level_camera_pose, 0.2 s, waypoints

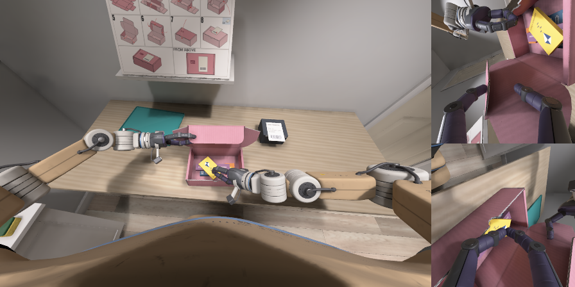R 4 544 219, -65 64 41, -54 -77 33, 0, tips 0 -2 143, 0 10 147. L -93 456 324, 98 16 14, -20 93 31, 47, tips 0 28 145, 0 -36 146. Base. Head 0 56. Camera 1472, 0 83 56, 100 0 0
R501636305435564541446423533000t500500500i500500500 L477614331598516514480593531047t500500500i500500500 B500500500 E500500

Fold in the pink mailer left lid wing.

R501638305433561541448421532000t500494501i500495498 L477617332598518509481597515033t500501500i500509499
